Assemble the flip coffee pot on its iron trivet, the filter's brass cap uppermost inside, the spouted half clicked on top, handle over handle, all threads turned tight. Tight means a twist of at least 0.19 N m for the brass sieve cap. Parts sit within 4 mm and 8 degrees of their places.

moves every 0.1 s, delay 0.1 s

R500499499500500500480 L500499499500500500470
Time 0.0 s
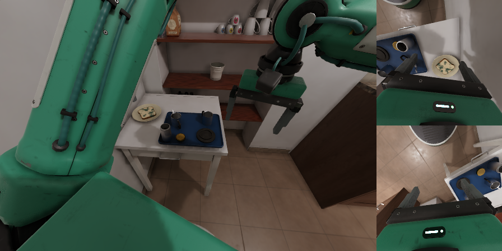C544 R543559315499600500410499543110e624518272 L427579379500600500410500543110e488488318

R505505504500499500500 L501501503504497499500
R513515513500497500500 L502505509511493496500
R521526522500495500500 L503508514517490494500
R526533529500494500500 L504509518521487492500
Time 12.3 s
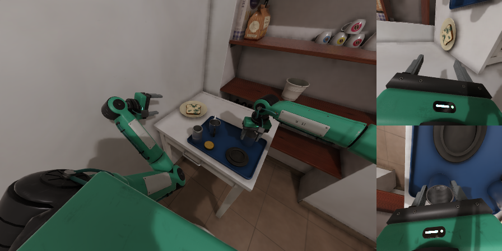C544 R582630361500600500402500519062e628562281 L464593387557541572468591473080e482640312

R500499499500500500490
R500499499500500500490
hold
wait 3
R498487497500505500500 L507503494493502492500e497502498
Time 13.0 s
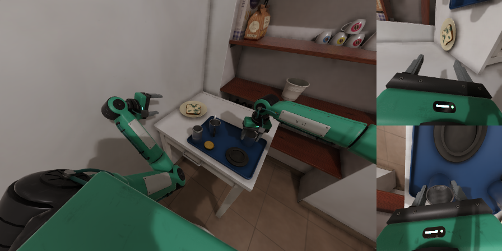C544 R582630361500600500402500520061e628562281 L464593387557541572467591473080e482640312

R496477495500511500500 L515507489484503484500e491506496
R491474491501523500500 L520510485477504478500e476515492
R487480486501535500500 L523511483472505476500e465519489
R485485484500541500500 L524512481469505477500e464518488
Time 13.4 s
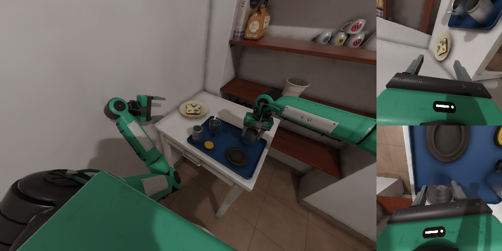C544 R579622358500600500410500543061e629558280 L470597383570542558488587452080e478643310

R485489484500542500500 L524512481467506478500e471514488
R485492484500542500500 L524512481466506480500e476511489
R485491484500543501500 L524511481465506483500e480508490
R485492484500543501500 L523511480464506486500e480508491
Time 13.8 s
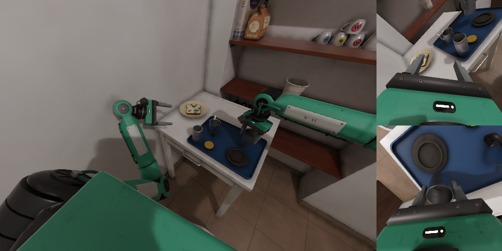C544 R573618352501600500451500587061e630555279 L481603375586541532505554416080e465649305

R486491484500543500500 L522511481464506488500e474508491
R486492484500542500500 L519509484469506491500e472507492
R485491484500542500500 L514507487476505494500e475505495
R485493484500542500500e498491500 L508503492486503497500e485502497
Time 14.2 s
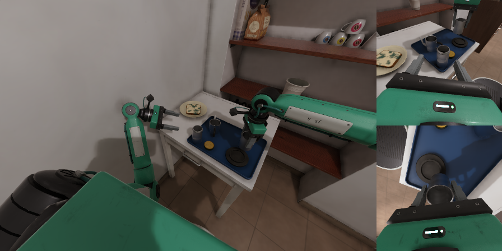C544 R566614345500600500520500598061e631552278 L491608368594535503502505400080e452653300

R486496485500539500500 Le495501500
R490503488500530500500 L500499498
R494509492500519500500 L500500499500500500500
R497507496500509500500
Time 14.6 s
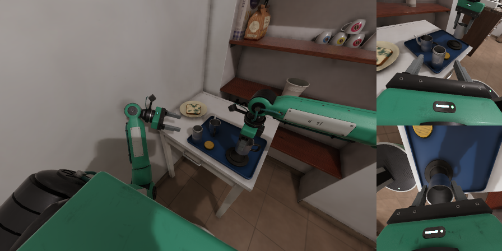C544 R562614340500600500558500581061e630550279 L491608367594534501501500400080e451653300

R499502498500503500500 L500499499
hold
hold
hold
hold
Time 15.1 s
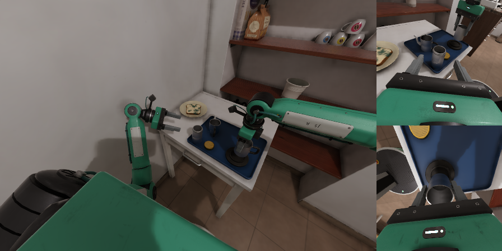C544 R561616340500600500562500578061e630551279 L491608367594534501501500400080e451653300

hold
R497507502 L506509499e487503491
R495515504501501500500 L514520499e473506483
R496519503 L520532499e464508477
R499517500 L524537498e474507476
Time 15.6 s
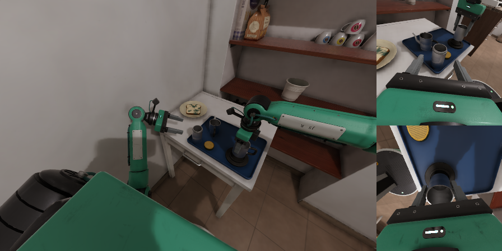C544 R560620341500600500563500578061e629552280 L495614367594534501501500400080e445654297

R500516499 L526535497e493506479
R500514499 L526529498
R500508499 L527520499
R500502499 L527512499
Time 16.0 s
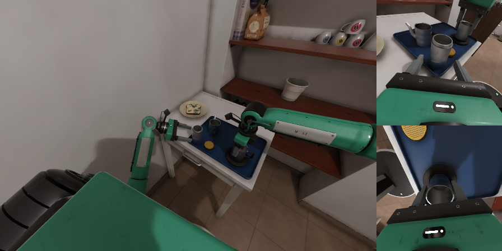C544 R560627341500600500563500578062e629556281 L506628367594534500501500400080e440657288

L525507499
L521505500
L512502500
L504500499
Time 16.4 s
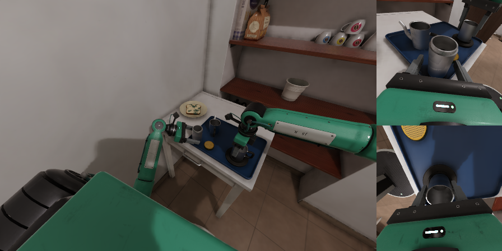C544 R560627341500600500563500578061e629557281 L516632367594534501501500400080e446658287

hold
L499499499500500500460
L500499499500500500460
L500499499500500500460
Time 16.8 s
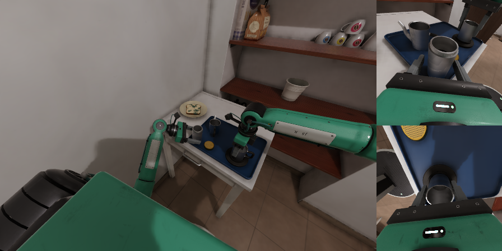C544 R560627341500600500563500578061e629557281 L516632367594534501501500400065e446658287

L500499499500500500460
L500499499500500500490
L500499499500500500490
L500499499500500500490
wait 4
R500500499500505500500
R500500500500510500500
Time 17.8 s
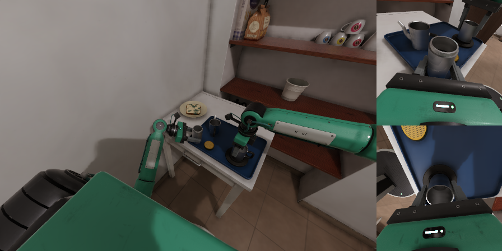C544 R560627341500600500563500578061e629557281 L516632367594534501501500400054e446658287

R500499500501513500500
R501499500501515500500 L499499500
R501499500500515500500
R501499500500512500500
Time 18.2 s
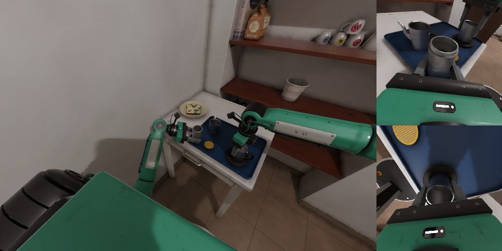C544 R560627341500600500576500566061e629557281 L516632367594534501501500400054e446658287

R500499500501507500500 L500499499
hold
hold
R500500499500500500521
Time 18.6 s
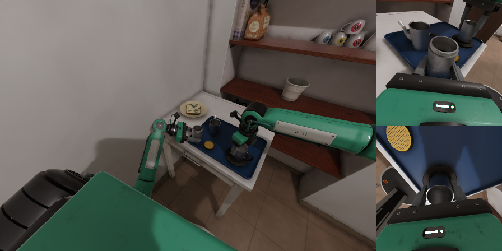C544 R560627342500600500583500556061e629557281 L516632367594534501501500400054e446658287

hold
hold
hold
R499497499
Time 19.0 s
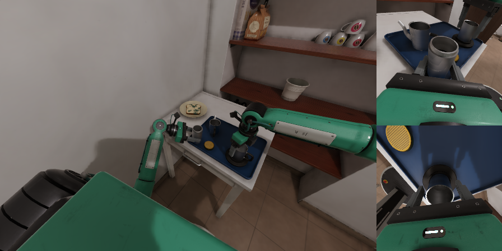C544 R560627342500600500583500556082e629557281 L516632367594534501501500400054e446658287

R500485499
R499471500500499500496
R495460502500495500500
R488458505500489500500
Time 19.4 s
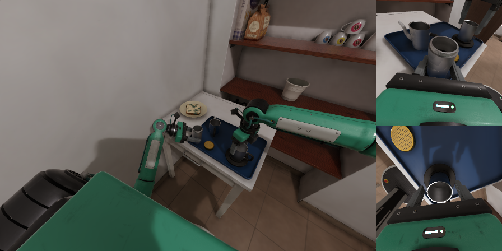C544 R560621342500600500582500557078e629554280 L516632367594534501501500400054e446658287

R475469511500476499500
R463485516500464499500e468492526
R456496520499458500500
R456500520500457500500
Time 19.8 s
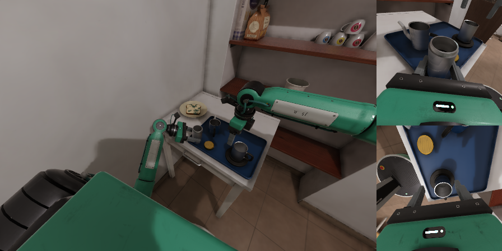C544 R550609346500600500559500580078e621548287 L516632367594535501501500400054e446658287

R457506519500457500500
R460513518501460500500
R473528513501473500500
R487540505500486501500
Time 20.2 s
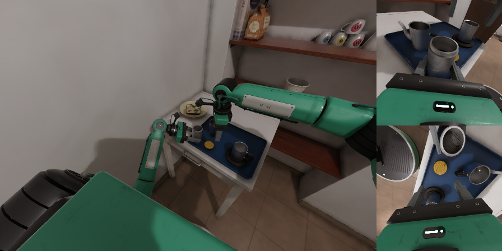C544 R532611355500600500502500600078e605551297 L516632367594534501501500400054e447658287

R497538500500495501500
R500528499
R500514499
hold
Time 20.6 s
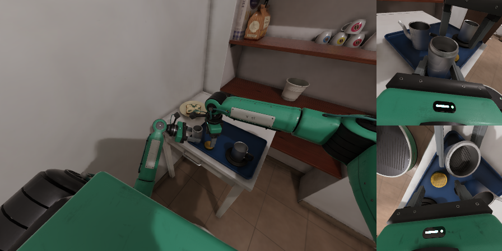C544 R529626357500600500489500599078e601560300 L516632367594534501501500400054e446658287

hold
hold
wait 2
R503511498
R504522498
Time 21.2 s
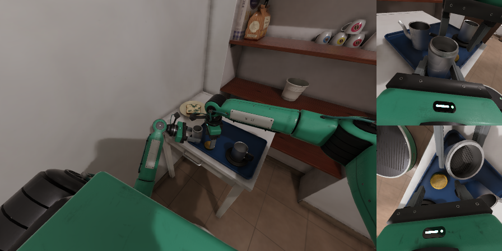C544 R529628357500600500489500599078e601560300 L516632367594534501501500400054e447658287

R503526498
R502522499
R501514498
hold
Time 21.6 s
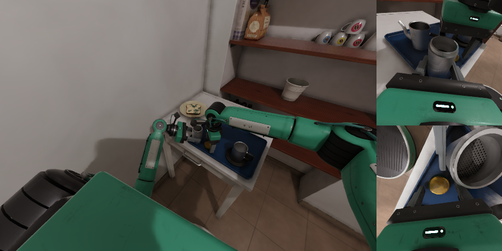C544 R530638356500600500489500599078e602566299 L516632367594534501501500400054e447658287

hold
R500499499500500500460
R500499499500500500460
R500499499500500500460
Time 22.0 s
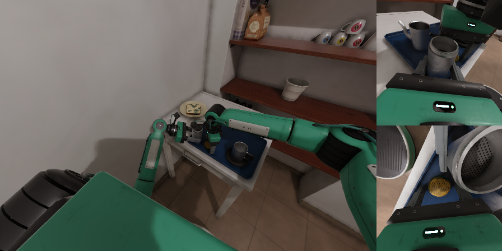C544 R530639356500600500489500599070e602566299 L516632367594534501501500400054e447658287

R500499499500500500460
R500499499501500500490
R500499499501500500490
R501499499500500500490
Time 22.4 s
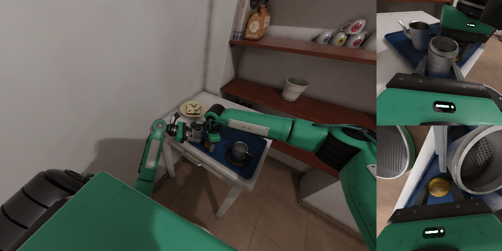C544 R530639356500600500489500599054e601566299 L516632367594534501501500400054e447658287

hold
hold
hold
hold
R501486497500499500500
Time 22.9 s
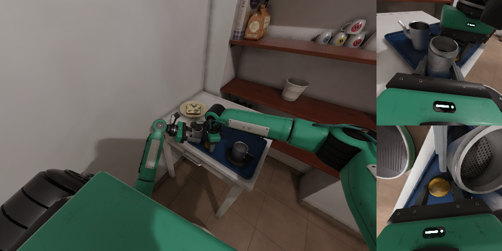C544 R530639356500600500489500599054e601566299 L516632367594534501501500400054e447658287

R502471493500497500500
R507460484500491500500
R512457474500486500500
R514455468500482500500
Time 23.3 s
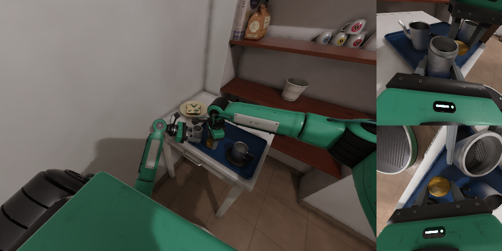C544 R533624350500600500478500597054e608558296 L516632367594534501501500400054e447658287

R515455466500480500500
R510454472499476500500
R502455484499473500500
R487469509499473499500
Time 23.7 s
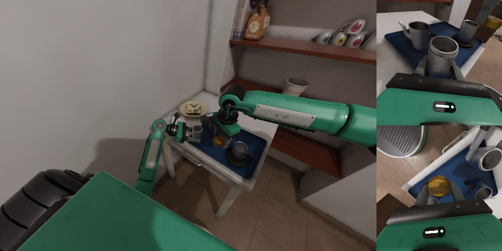C544 R536605340499600501446499584054e615548291 L516632367594534501501500400054e446658287

R474485532500477499500
R467496545500480500500
R467499547500482500500
R469500544501483500500
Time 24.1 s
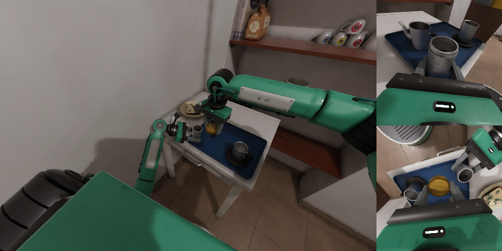C544 R526602354500600499425500566054e604547298 L516632367594534501501500400054e447658287

R472502540501485500500
R481508528501490500500
R490514515501494500500
R497511506
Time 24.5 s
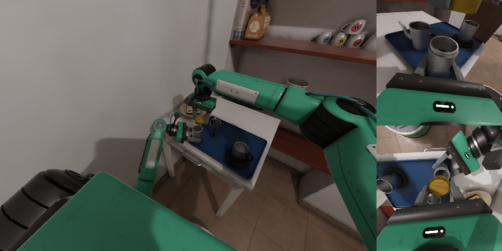C544 R516605368500600499413501550054e584551305 L516632367594534501501500400054e447658286

hold
hold
hold
hold
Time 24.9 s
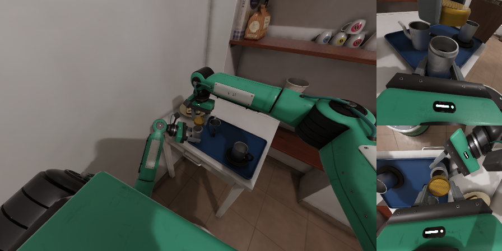C544 R515606369500600500413500549054e583551306 L516632367594534501501500400054e447658287

hold
R501498498
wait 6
R497507495
R495515492501500500500
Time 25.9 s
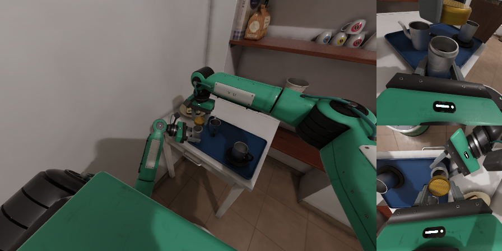C544 R516606369500600500413500549054e583551306 L516632367594534501501500400054e447658287

R496518493
R499516497
R500514499
R500512499
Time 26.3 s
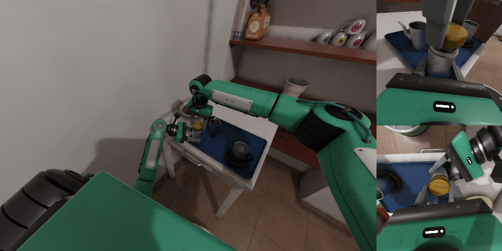C544 R514613367500600500413500550054e584555306 L516632367594534501501500400054e447658287

R501507499
hold
hold
R501501498500514500500
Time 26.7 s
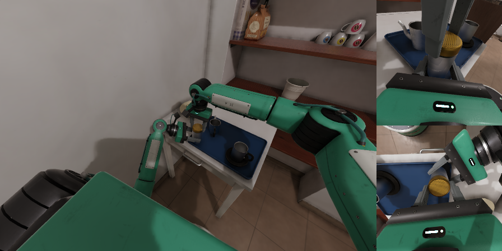C544 R514616367500600500413500549054e584557306 L516632367594534501501500400054e447658287

R501501498500530500500
R501501498500543500500
R501501498500552500500e500495499
R501501498501556500500
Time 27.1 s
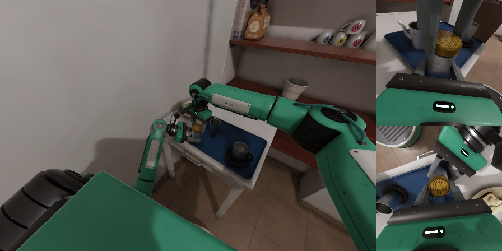C544 R514616367500600500437500578054e584556306 L516632367594534500501500400054e447658287

R501501498501557500500
R501501498501557500500
R500501498501557500500
R500501498501556500500
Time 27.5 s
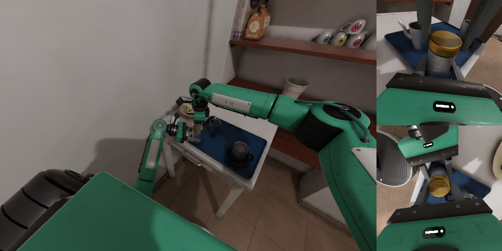C544 R514616367500600500524500597054e584554306 L516632367594534500501500400054e447658287

R500501498501556500500
R500501498501557500500
R500501499501557500500
R500501499501557500500
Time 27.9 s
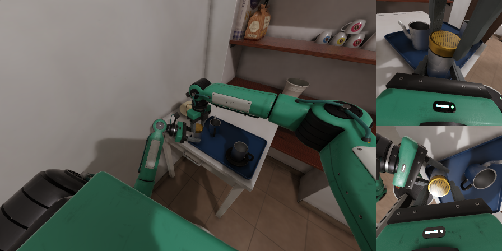C544 R514616367500600500582500557054e583553306 L516632367594534501501500400054e447658287

R500501499501557499500
R500501499500557499500
R500501499500557499500
R501501500500556499500
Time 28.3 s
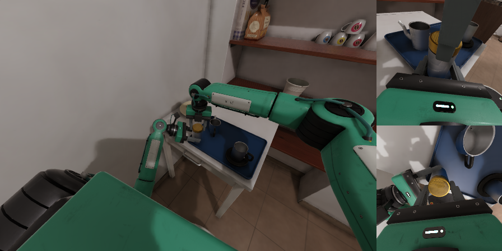C544 R513616367499600500598500479054e583552306 L516632367594534500501499400054e447658287

R501501500500556499500
R501501500500557499500
R501501500500557499500 L500499499501500500500
R502501500500557499500
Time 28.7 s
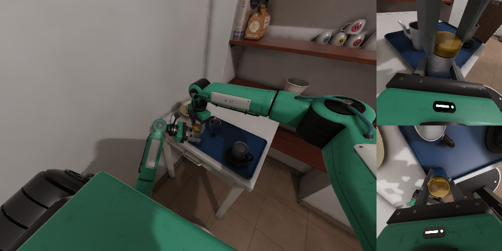C544 R513616367499600500551500414054e582550306 L516632367594534500501499400054e447658287

R502501500500556500500
R502501500500549500500
R502501500500538499514
R502500499500522499500
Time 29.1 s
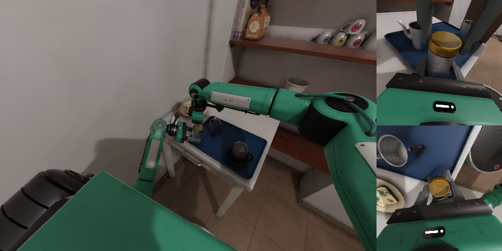C544 R513616367499600500476500403054e582548306 L516632367594534501501499400054e447658287

R501498499500506500500
R501496498500488500500
R500497498500472500500
R500499498500459500500
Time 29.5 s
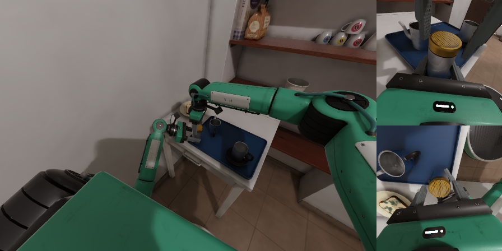C544 R513616367500600500470500404068e582547306 L516632367594534501501500400054e447658287

R500499498500450500500
R501499498500446500500
R501499498500445500500
R501499499500445500500
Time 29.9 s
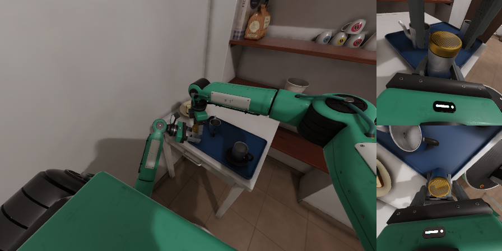C544 R513616367500600500542500409068e583550306 L516632367594534501501500400054e447658287

R500499499500446500500
R500499498500446500500
R500499498500445500500
R501499499500445500500
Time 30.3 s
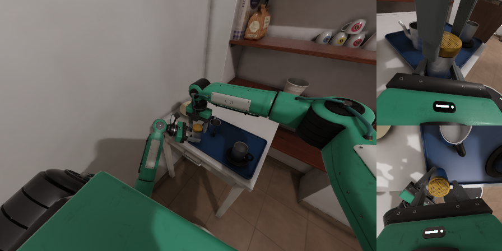C544 R513616367500600500590500457068e583551306 L516632367594534501501500400054e447658287

R501499499500445500500
R501499498500446500500
R501499498500446499500
R501499499500445499500
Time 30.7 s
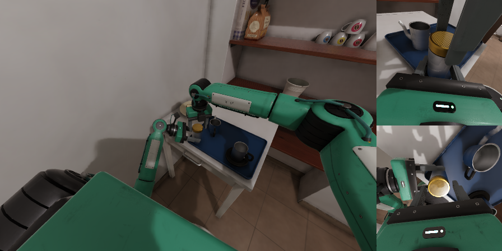C544 R514616367500600500593500536068e583553306 L516632367594534501501500400054e447658287

R500499499500445500500
R500499499499446500500
R500499499499446500500
R500499499500445500500
